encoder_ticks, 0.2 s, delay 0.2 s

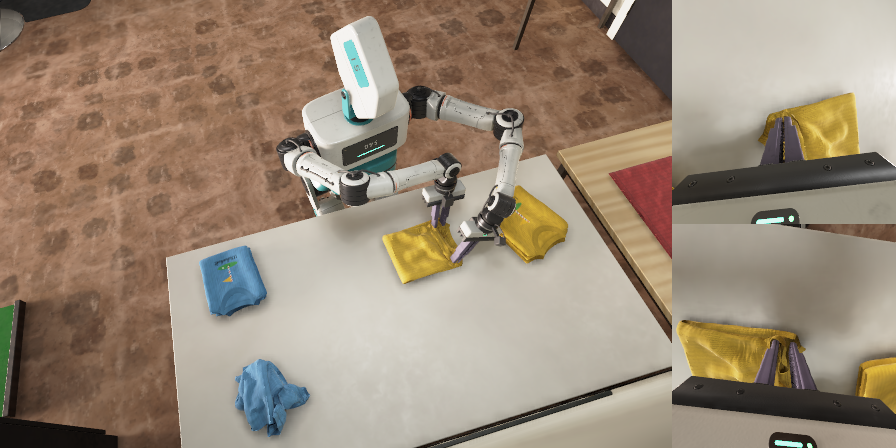R joints 110 -15 -100 76 -79 86 -81, 409 129 28, 19 -9 -98, 18 98 -6, 19. L joints 100 37 -99 80 -63 69 30, 551 108 29, 5 -44 -90, -18 -89 42, 4. Torso joints 201. Base. Camera 955 -421 1344, -47 15 -87, 42 90 -7
3297,1880,909,2918,1151,3021,1124,19,3187,2465,917,2964,1326,2832,2387,4,201,0,0,2048

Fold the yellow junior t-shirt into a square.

3296,1897,922,2941,1133,2981,1139,22,3206,2470,902,2954,1333,2847,2373,25,201,0,0,2048
